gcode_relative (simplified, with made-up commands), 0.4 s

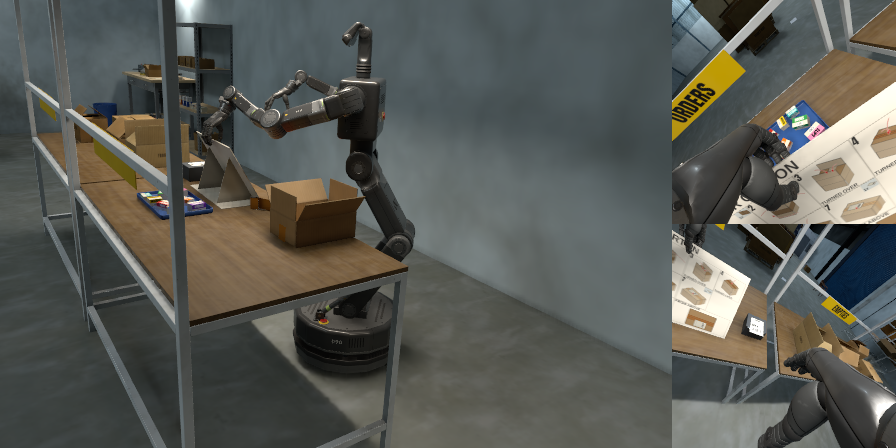R 500 -431 1113, 8 3 -100, 94 34 8, 96, tips 15 -12 123, 22 104 125, 4 106 125, -13 107 122, -28 103 103. L 639 100 1032, -5 -5 -100, -73 -68 7, 32, tips 16 -22 124, 21 -69 126, 4 -70 125, -12 -70 122, -28 -72 109. Base. Camera -338 2358 1491, 16 -93 -32, -98 -19 5

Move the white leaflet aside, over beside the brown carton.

T1 G91 G1 X0.0 Y0.0 Z0.0 A0.0 B0.0 C0.0 S95.8
T2 G91 G1 X0.0 Y0.0 Z0.0 A0.0 B0.0 C0.0 S19.3
T2 M100 (thumb) 0.0 -4.9 0.1
T2 M100 (index) 0.0 7.8 0.1
T2 M100 (middle) 0.0 6.5 0.0
T2 M100 (ring) 0.0 6.4 0.0
T2 M100 (little) 0.0 6.4 0.0
